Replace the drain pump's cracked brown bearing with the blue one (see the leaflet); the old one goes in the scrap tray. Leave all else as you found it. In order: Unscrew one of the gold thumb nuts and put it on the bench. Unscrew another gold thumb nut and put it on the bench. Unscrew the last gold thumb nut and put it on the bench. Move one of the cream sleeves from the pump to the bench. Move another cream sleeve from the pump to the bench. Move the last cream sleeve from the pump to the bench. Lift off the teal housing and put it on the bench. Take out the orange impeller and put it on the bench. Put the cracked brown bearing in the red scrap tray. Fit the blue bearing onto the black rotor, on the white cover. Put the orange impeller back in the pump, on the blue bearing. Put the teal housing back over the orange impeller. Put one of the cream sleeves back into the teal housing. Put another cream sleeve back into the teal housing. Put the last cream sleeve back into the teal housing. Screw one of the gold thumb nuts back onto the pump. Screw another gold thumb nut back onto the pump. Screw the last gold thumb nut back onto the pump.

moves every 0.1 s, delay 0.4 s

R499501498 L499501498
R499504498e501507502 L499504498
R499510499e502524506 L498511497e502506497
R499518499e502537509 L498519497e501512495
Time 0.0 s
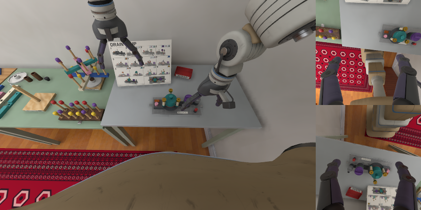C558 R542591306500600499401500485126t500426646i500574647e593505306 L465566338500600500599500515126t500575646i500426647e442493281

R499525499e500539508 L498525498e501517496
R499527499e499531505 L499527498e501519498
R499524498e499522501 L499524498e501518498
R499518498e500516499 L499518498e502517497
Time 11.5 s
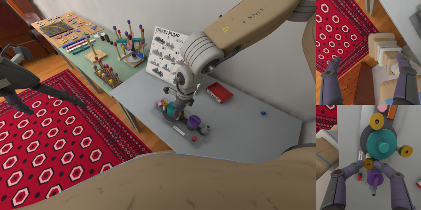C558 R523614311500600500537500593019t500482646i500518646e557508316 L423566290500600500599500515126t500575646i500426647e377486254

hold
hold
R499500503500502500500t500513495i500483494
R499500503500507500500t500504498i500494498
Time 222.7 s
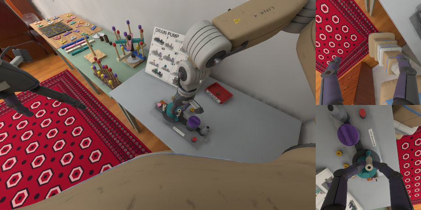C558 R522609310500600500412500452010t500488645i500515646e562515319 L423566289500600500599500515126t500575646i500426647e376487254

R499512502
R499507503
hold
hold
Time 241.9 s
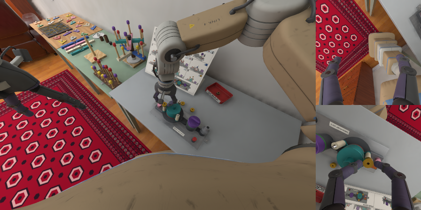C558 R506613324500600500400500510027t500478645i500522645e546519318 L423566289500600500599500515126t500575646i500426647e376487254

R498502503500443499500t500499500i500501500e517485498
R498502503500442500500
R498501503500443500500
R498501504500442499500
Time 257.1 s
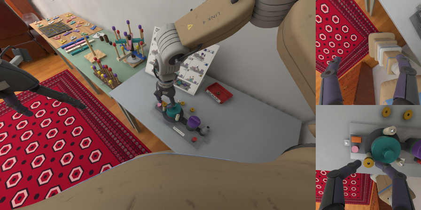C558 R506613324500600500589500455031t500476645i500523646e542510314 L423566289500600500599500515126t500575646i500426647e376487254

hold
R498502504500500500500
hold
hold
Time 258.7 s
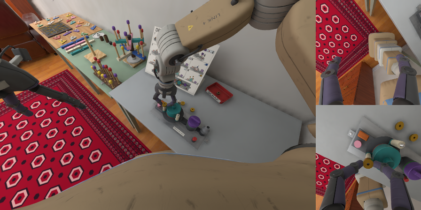C558 R506614324500600500591500458019t500482645i500517646e543513316 L423566289500600500599500515126t500575646i500426647e376487254

R498502503500558500500e528505507
R499502503500558500500
R499502503500558500500
R498502503500557500500
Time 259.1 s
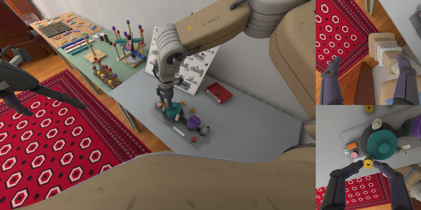C558 R506614324500600500529500404018t500482645i500517646e545517318 L423566289500600500599500515126t500575646i500426647e376487254

R498502503500558500500e525505505
R498502503499558500500
R498502503499557500500e525501504
R498502503500559500500
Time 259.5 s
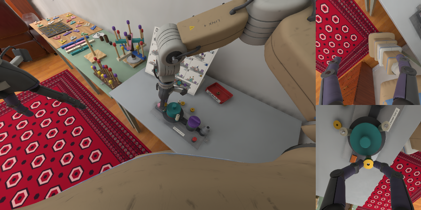C558 R506614324500600501446500416018t500482645i500517646e547522319 L423566289500600500599500515126t500575646i500426647e376487254

R498502503500558499500e523496503
R498502503500558500500e524497503
R498502503500558500500e524497503
R498502503500555500500e524496503
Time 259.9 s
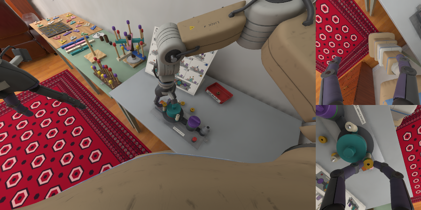C558 R506614324500600501401500486018t500482645i500517646e547524320 L423566289500600500599500515126t500575646i500426647e376487254

R498502503500534500500
R498502503499513500500
hold
hold
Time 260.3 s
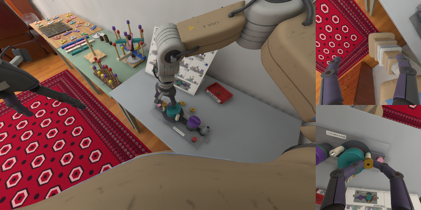C558 R506614324500600501424500564018t500482645i500517646e547523319 L423566289500600500599500515126t500575646i500426647e376487254

hold
hold
hold
hold
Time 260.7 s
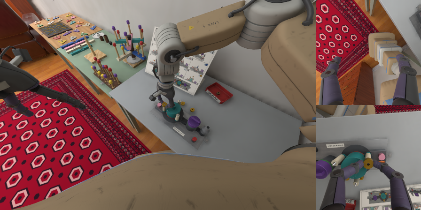C558 R506614324500600500431500573018t500482645i500517646e547523319 L423566289500600500599500515126t500575646i500426647e376487254

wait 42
R498502503500499500500t500513495i500480492
R498502503500498500500t500506498i500491497
R498501503500498499500t500499500i500501500
R498499503t500497500i500502500
R499491503500498500500t500496500i500504500
R500482504500493500500t500487500i500513500
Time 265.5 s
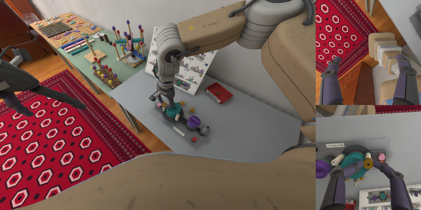C558 R506614324500600500430500572018t500482645i500517646e547523319 L423566289500600500599500515126t500575646i500426647e376487254

R506481508500476499500i500514500
R511485511500458499500i500510500e535478498
R513490512499450499500e537481498
R514494512499448499500e537485498
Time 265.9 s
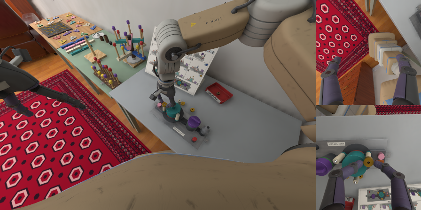C558 R506610324500600500426500568030t500476645i500523646e548520319 L423566289500600500599500515126t500575646i500426647e376487254

R514497512500447499500e537486497
R514499512500446499500e536487497
R514501512500446499500e535489497
R514503513500447499500e535490497
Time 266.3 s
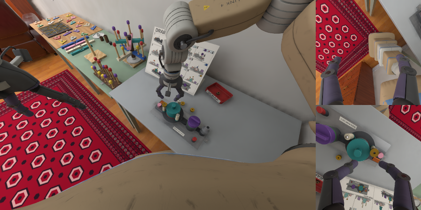C558 R512604328500600500400500505048t500467645i500532646e553513317 L423566289500600500599500515126t500575646i500426647e376487254

R514505512499448499500e533492497
R515507512500446499500e533492496
R515509512500447500500e536500499
R515511512500446499500e538508502
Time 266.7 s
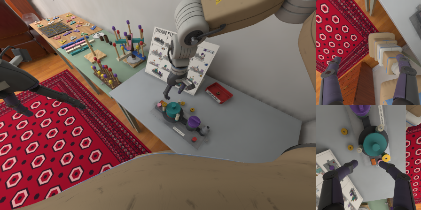C558 R519604332500600500426500433048t500467645i500533646e557509316 L423566289500600500599500515126t500575646i500426647e376487254

R515515513500447499500e537512503
R515520513500447499500e538515503
R515527512500448499500e537521504
R514534512500448499500e537527504
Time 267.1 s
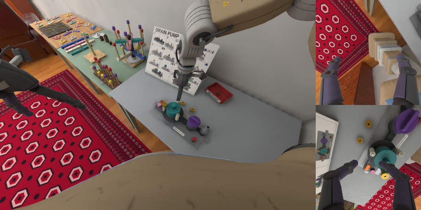C558 R526607336500600500497500400048t500467645i500533646e561510317 L423566289500600500599500515126t500575646i500426647e376487254

R511540510500459500500e529529504
R508543508501471500500e525530503
R504536505501484500500e526526501
R502527503501493499500e523519499
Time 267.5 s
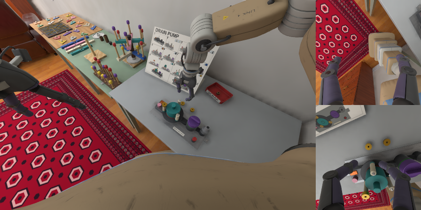C558 R533618340500600500568500427048t500467645i500533646e566519320 L423566289500600500599500515126t500575646i500426647e376487254

R500513503e524507498
R499505503500499500500
hold
hold
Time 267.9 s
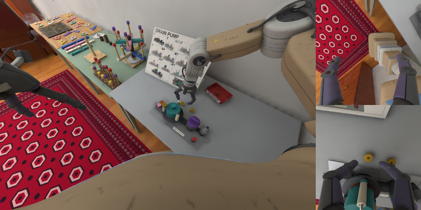C558 R535633341500600500586500449048t500467645i500533646e566531321 L423566289500600500599500515126t500575646i500426647e376487253

R498506503500499500500t500504500i500495500
R498511503500497500500
R498514503500496500500i500495500
R499512503500496500500t500504500i500495500
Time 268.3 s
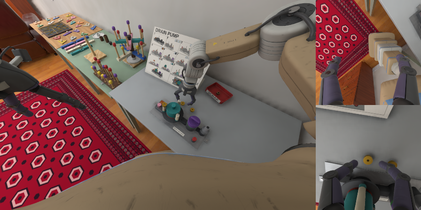C558 R536634341500600500586500449048t500467645i500533646e567532322 L423566289500600500599500515126t500575646i500426647e376487254

R499508503i500495500
Rt500504500i500495500
Rt500504500i500495500
Ri500495500
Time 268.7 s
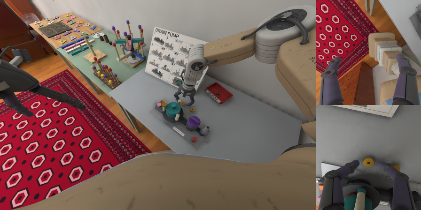C558 R535638342500600500589500454039t500472645i500527646e566535322 L423566289500600500599500515126t500575646i500426647e376487253

Rt500504500i500495500
Rt500504501i500495500
Ri500495500
R499500503t500501500i500496499
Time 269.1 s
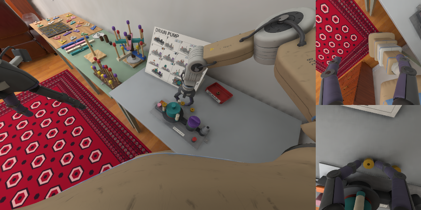C558 R535639342500600500589500454028t500477645i500521646e566535322 L423566289500600500599500515126t500575646i500426647e376487253

R499491502t500507497i500487495
R498479502500497499500t500514494i500479491
R496465501500490499500t500516493i500477490
R494455498499480500500t500516494i500477490
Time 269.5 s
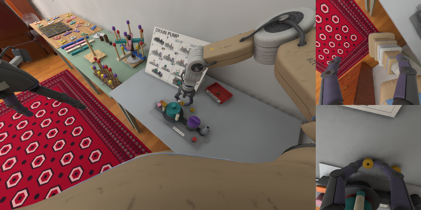C558 R535639342500600500589500454023t500479647i500519647e566535322 L423566289500600500599500515126t500575646i500426647e376487254

R491452494499466500500
R489454492500454499500
R488463491500448499500
R487469491499445499500e516468486
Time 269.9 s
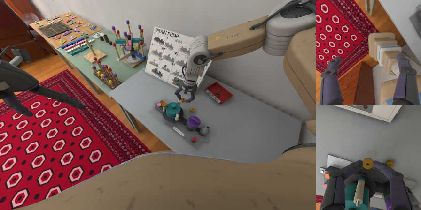C558 R535624341500600500595500468020t500480645i500517646e568524321 L423566289500600500599500515126t500575646i500426647e376487253

R487478491499446499500e515473487
R488485491499447499500e516479489
R491496493499457499500e518489493
R492505496500468500500e519495496
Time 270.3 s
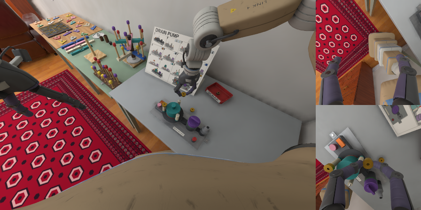C558 R530607336500600501592500540019t500481645i500517646e566510317 L423566289500600500599500515126t500575646i500426647e376487254

R495506500500483500500
R498503502
hold
hold
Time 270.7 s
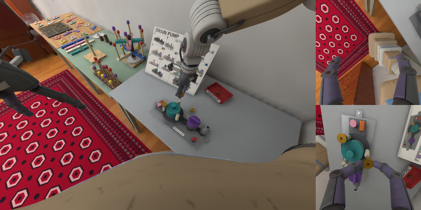C558 R526604331500600500549500587019t500481645i500517646e562504315 L423566289500600500599500515126t500575646i500426647e376487254

R499507503500491500500
R499513504500482500500
R500515504499479499500
R500514504500480499500
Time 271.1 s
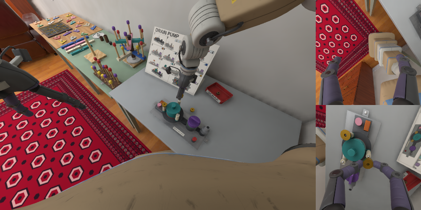C558 R526604331500600500545500589019t500481645i500517646e562504314 L423566289500600500599500515126t500575646i500426647e376487254

R500513504500487500500
R499510503
R499509503
R499508503
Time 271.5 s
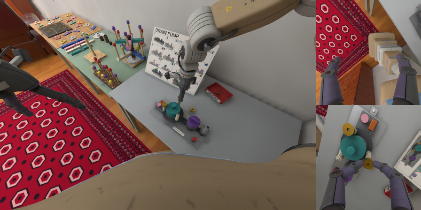C558 R526610331500600500518500598019t500481645i500517646e560507316 L423566289500600500599500515126t500575646i500426647e376487254

R499506503
hold
hold
R499502503500508499500
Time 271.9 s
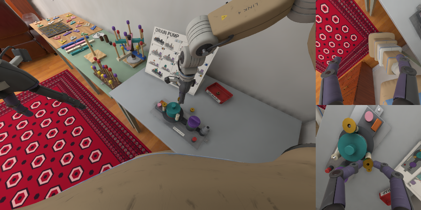C558 R526614331500600500514500599019t500481645i500517646e560510317 L423566289500600500599500515126t500575646i500426647e376487254

R499502503500519499500
R499502502500536500500
R499502502500551500500e534513503
R499502502500557500500
R499502502500558500500
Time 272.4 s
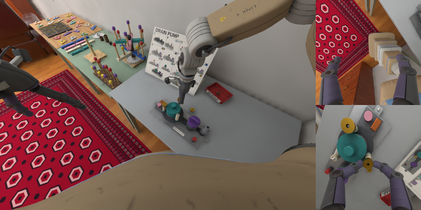C558 R526614331500600500522500598019t500481645i500517646e560510317 L423566289500600500599500515126t500575646i500426647e376487254

R498502502500559499500
R498502503499558499500
R498503503500558500500
R498502503500559500500
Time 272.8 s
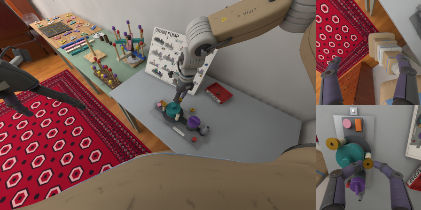C558 R526614331499600500582500558019t500481645i500516646e564516319 L423566289500600500599500515126t500575646i500426647e376487254

R498502503500558500500e526503498
R498502503500557500500
R498502503500557499500e525503498
R498503503500558499500
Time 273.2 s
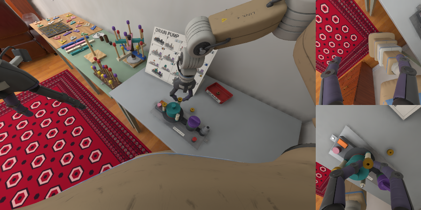C558 R526614331500600500597500474019t500481645i500516646e565520320 L423566289500600500599500515126t500575646i500426647e376487254

R498502503500558500500
R498502503500559500500e527504498
R498503504499559500500
R498502504499557500500e524498497
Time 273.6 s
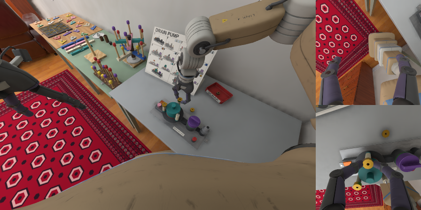C558 R526614331500600500544500410019t500481645i500516646e565521320 L423566289500600500599500515126t500575646i500426647e376487254

R499502504500558500500e525498497
R499503503500559500500e525500497
R499503504500559500500e525499497
R499502504500559500500e525501497
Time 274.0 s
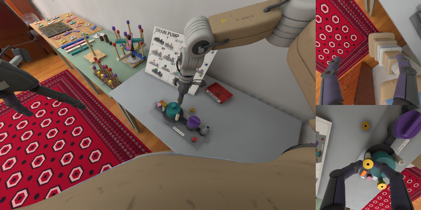C558 R526614331500600500460500408019t500481645i500516646e566522321 L423566289500600500599500515126t500575646i500426647e376487254

R499502503500558500500e526501497
R499502503499558500500e525500497
R499502503499559500500
R499503503500559500500e525499497
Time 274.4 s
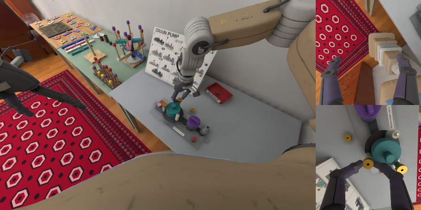C558 R526614331500600500404500472019t500481645i500516646e566523321 L423566289500600500599500515126t500575646i500426647e376487254

R499503503500558500500e525496496
R499502503500553500500
R499502503500534500500
R499502503500512500500
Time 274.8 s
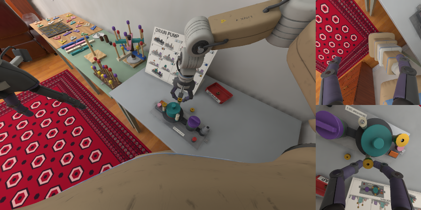C558 R526614331500600500417500555019t500481645i500516646e566523321 L423566289500600500599500515126t500575646i500426647e376487254

hold
hold
R499503503500498499500t500511496i500483494
R499502503500493499500t500504499i500494498
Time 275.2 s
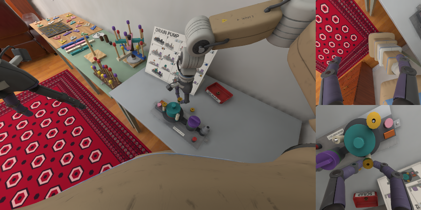C558 R526614331500600500464500593018t500481645i500516646e566523321 L423566289500600500599500515126t500575646i500426647e376487254

R498501503500473500500t500499500i500501500
R498500502499453500500t500497500i500503500
R498500502500444499500t500496500i500503500e522488495
R498501502500442499500t500497500
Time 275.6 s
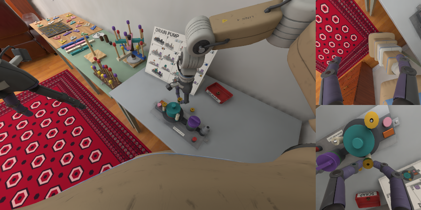C558 R526614331500600500463500593019t500481645i500517646e566523321 L423566289500600500599500515126t500575646i500426647e376487254

R498501502500442500500t500499500
R498501503499442500500i500503500
R499501503500443499500e521489495
R499501503500443499500t500499500
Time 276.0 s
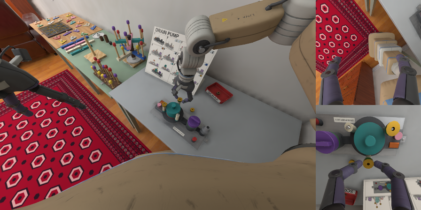C558 R526613331500600500412500548026t500477646i500520646e565519320 L423566289500600500599500515126t500575646i500426647e376487253

R498501503500441500500
R498501503500441500500i500501500
R499501503500443499500e519488495
R499502503500442499500e522495497
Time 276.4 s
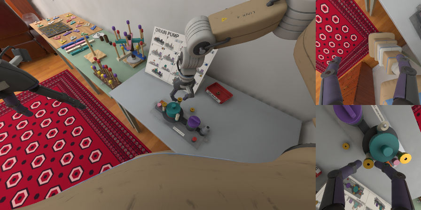C558 R526613331500600500406500465029t500477646i500523646e563516319 L423566289500600500599500515126t500575646i500426647e376487254

R499501503500442500500
R499501503500441500500
R499501503500441499500e524498498
R499502503500443499500
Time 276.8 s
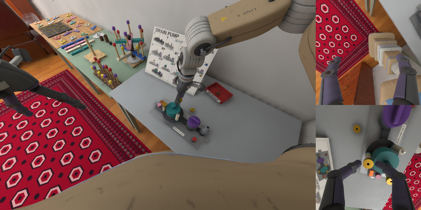C558 R526614331500600500467500406031t500476646i500524646e562514318 L423566289500600500599500515126t500575646i500426647e376487254

R499502503500443500500e526500498
R498501503500442500500
R499501503500441500500e526500498
R499501503500442499500
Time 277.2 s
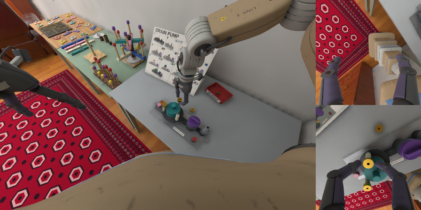C558 R526614331500600500551500414031t500476646i500524646e562513318 L423566289500600500599500515126t500575646i500426647e376487254

R499502503500441499500
R498501503500441500500e526499498
R499501503500441500500
R500502503500441500500
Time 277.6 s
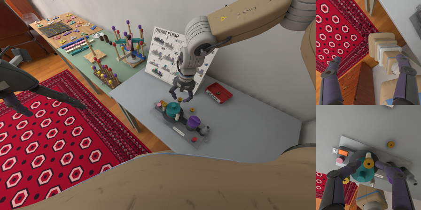C558 R526613331500600500598500482031t500476646i500524646e562513318 L423566289500600500599500515126t500575646i500426647e376487254

R499503503500442499500
R498504503500445499500
R498503503500466500500
R499502503500488500500
